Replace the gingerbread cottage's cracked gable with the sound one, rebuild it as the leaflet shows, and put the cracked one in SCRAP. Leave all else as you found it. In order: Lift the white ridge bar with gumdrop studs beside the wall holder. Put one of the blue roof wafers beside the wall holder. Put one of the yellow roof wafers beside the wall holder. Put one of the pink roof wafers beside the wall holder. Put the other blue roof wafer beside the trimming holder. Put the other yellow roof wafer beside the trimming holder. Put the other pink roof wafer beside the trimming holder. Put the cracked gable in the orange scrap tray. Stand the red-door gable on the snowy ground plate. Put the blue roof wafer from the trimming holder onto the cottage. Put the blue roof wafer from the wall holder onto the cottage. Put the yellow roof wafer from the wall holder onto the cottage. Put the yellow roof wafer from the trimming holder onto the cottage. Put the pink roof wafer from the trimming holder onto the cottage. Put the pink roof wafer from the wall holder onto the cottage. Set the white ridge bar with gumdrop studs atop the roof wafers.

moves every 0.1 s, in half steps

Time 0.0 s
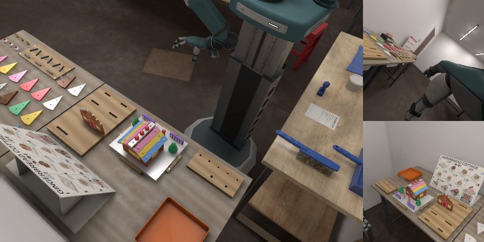C552 R517692501455588514419453536096t515488623i521606624m504606625e507596509

hold
B504500506
B513500521
B524501539
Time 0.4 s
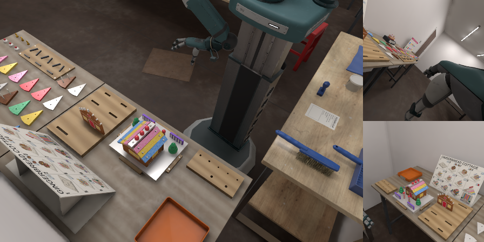C552 R515692498454588513419453534096t515488623i521606624m504606625e505596505

B531501548
B529501545
B520501532
B509500515
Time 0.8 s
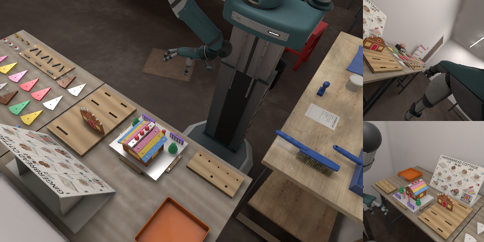C552 R507693478453588507415453523096t515488623i521606624m504606625e496596485

B501500505
B499500508
B500500517
B500500525
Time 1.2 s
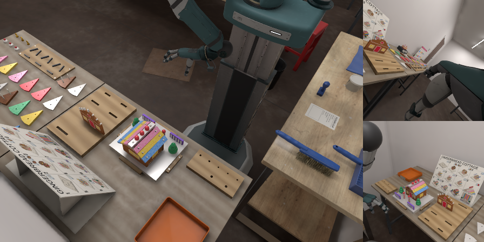C552 R507692475453588505414453520096t515488623i521606624m504606625e496596482

R500500498 B500500531
B500500537
B500500543
B500500549
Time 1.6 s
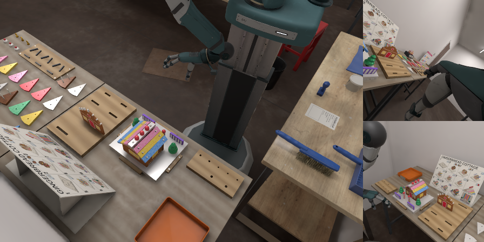C552 R508692466453588500412453510096t515488623i521606624m504606625e496596473

B500500555
B500500560
B500500564
R500500498 B500500568
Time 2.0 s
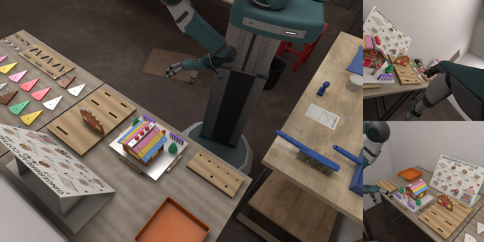C552 R512692452454588491412453494096t515488623i521606624m504606625e498596457

B500500573
B500500577
R500500500500500500500 B500500579
B500500581
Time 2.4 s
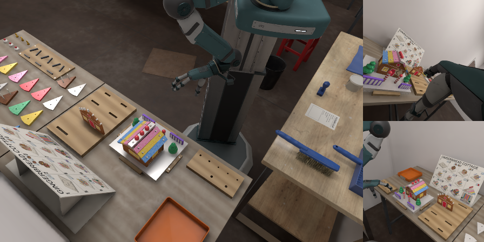C552 R520692436457588481416453474096t515488623i521606624m504606625e505596438

B500500584
B500500586
B500500587
B500500587
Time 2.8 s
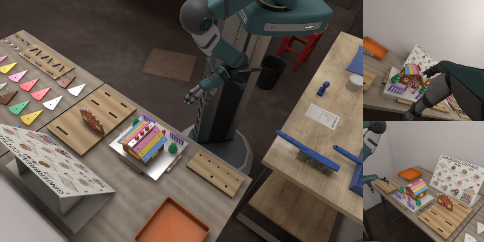C552 R533692421463588471425453453096t515488623i521606624m504606625e518596419

B500500587
B500500586
B500500585
B500500583
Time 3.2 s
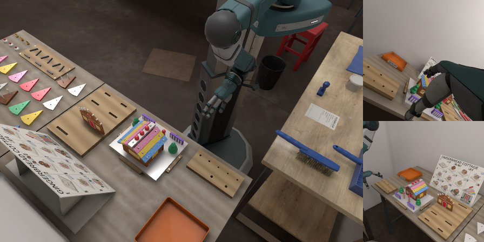C552 R549692409472588462439453436096t515488623i521606624m504606625e536596404

B500500581
B500500578
B500500575
B500500572
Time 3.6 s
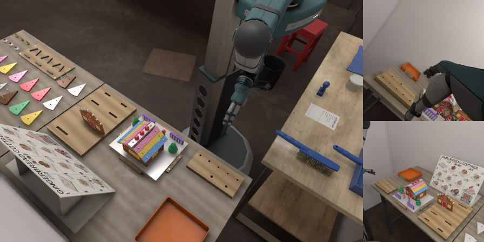C552 R566692403481588457455453424096t515488623i521606624m504606625e554596394

B500500568
B500500563
B500500558
B500500552
